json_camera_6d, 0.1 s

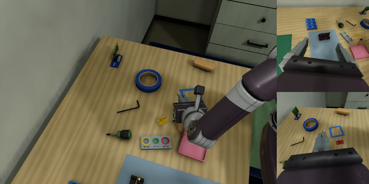R 152 25 850, -7 -38 92, 100 -7 4, 3. L 96 297 617, -69 -5 72, 59 -61 53, 94. Camera 835, 1 -60 -80
{"right": {"position": [0.152, 0.025, 0.850], "rotation": [-0.048, -0.921, -0.387, 0.997, -0.070, 0.043], "gripper": 0.003}, "left": {"position": [0.096, 0.297, 0.617], "rotation": [-0.414, -0.790, -0.452, 0.588, -0.611, 0.530], "gripper": 0.094}}

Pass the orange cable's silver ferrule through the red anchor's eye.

{"right": {"position": [0.178, 0.042, 0.869], "rotation": [-0.027, -0.915, -0.403, 0.999, -0.041, 0.024], "gripper": 0.006}, "left": {"position": [0.096, 0.297, 0.617], "rotation": [-0.413, -0.791, -0.452, 0.588, -0.610, 0.530], "gripper": 0.094}}
